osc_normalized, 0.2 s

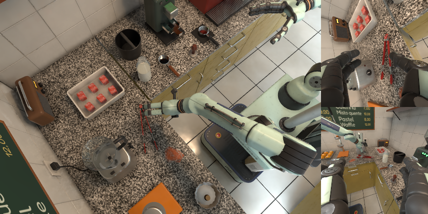R 405 -43 387, 30 93 -23, 95 -32 -6, 152, tips 0 -92 177, 15 90 178, -15 90 178. L 464 557 186, 55 45 -71, -28 -70 -66, 80, tips 0 52 176, 15 -50 178, -15 -50 178. Camera 177 732 1206, 26 -20 -95, -64 -77 -1

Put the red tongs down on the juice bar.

done
